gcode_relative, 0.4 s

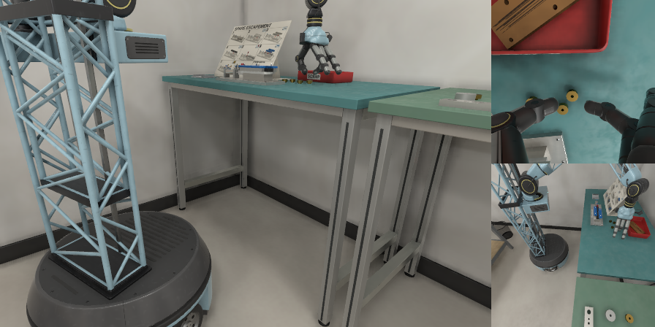R 695 -399 892, 0 0 -100, -48 -88 0, 42, tips 0 -36 160, 30 125 157, 0 29 160, -30 124 157. Base. Camera -510 -825 951, 80 49 -35, 53 -85 1

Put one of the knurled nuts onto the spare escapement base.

G91 G1 X0.0 Y0.0 Z0.0 A0.0 B0.0 C0.0 S37.4
M100 (thumb) 0.0 -2.7 0.1
M100 (index) 0.0 0.4 -2.0
M100 (middle) 0.0 -0.4 -1.2
M100 (ring) 0.0 0.9 0.1
